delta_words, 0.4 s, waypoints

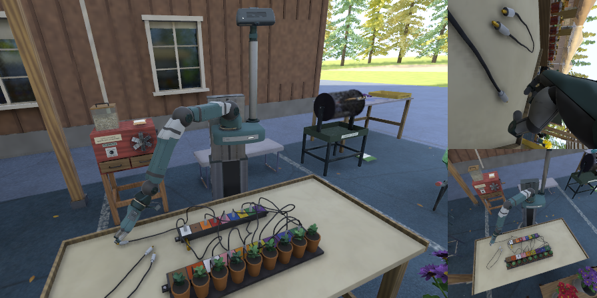R -481 667 732, -69 73 -1, 2 1 -100, 26, tips 16 18 107, 16 76 108, 6 43 74. Base. Camera 712, -2 37 93, 100 5 0

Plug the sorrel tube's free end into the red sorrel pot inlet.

R left 5 down 13 near 3 tipaway 0 open 1t500500500i500500500m500500500 B500500500
